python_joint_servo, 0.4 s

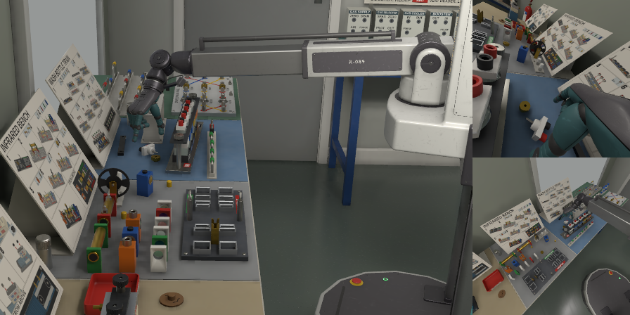R joints -5 84 315 39 -75 -65, 838 197 60, -15 9 -98, 40 91 2, 63, tips 16 -8 122, 15 102 119, 6 37 88, -9 32 79, -19 33 72. Torso joints 640. Base. Camera 61 2127 849, 23 -90 -38, -96 -26 3
arm.servo_j([-0.088, 1.461, 0.315, 0.686, -1.305, -1.143])
arm.gripper.move(0.063)
arm.move_thumb(0.016, -0.008, 0.122)
arm.move_index(0.015, 0.102, 0.119)
arm.move_middle(0.006, 0.037, 0.088)
arm.move_ring(-0.009, 0.032, 0.079)
arm.move_little(-0.019, 0.033, 0.072)
torso.move(0.640)
base.move(0.000, 0.000, 0.000)

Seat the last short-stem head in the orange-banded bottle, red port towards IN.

arm.servo_j([-0.087, 1.437, 0.313, 0.695, -1.276, -1.160])
arm.gripper.move(0.040)
arm.move_thumb(0.015, 0.009, 0.122)
arm.move_index(0.015, 0.086, 0.123)
arm.move_middle(0.006, 0.036, 0.087)
arm.move_ring(-0.009, 0.031, 0.078)
arm.move_little(-0.018, 0.033, 0.071)
